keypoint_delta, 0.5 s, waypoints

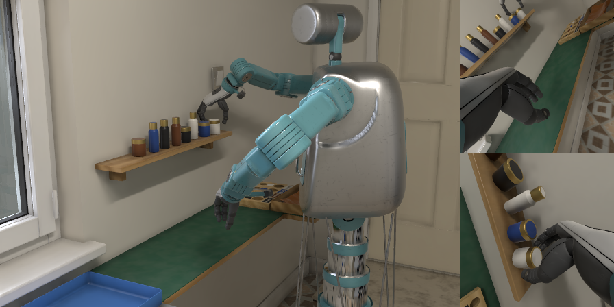R -59 319 2039, 3 93 37, -100 0 7, 55, tips 15 12 124, 21 82 125, 4 82 125. L -17 535 1547, -10 97 24, 36 26 -90, 26, tips 15 -27 124, 21 -67 125, 4 -68 125. Base. Camera 678, 0 21 98, 100 1 0

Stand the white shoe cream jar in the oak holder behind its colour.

R500501500490501501510501499t500505500i500495500m500495500 L500500500502502496498499504t500500500i500500500m500500500 B500500500
